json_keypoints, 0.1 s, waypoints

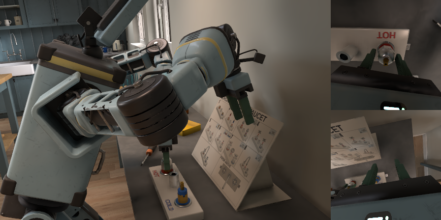R 464 -360 315, 29 -7 -95, 1 -100 8, 48. L 316 -60 69, 0 0 -100, 23 97 0, 54. Base. Camera 105 -1021 570, 21 93 -29, 97 -24 -7
{"right": {"points": [429.0, -350.7, 429.9, 463.6, -326.0, 312.7, 464.5, -393.3, 318.2]}, "left": {"points": [315.2, -60.8, 188.5, 324.0, -24.4, 68.7, 307.2, -96.5, 68.4]}, "base": [0.0, 0.0, 0.000]}

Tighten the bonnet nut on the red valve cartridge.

{"right": {"points": [429.2, -350.8, 429.9, 463.9, -325.8, 312.8, 464.6, -393.1, 318.1]}, "left": {"points": [314.8, -60.6, 189.1, 319.3, -35.5, 69.2, 311.0, -84.9, 69.0]}, "base": [-0.3, 0.0, 0.000]}
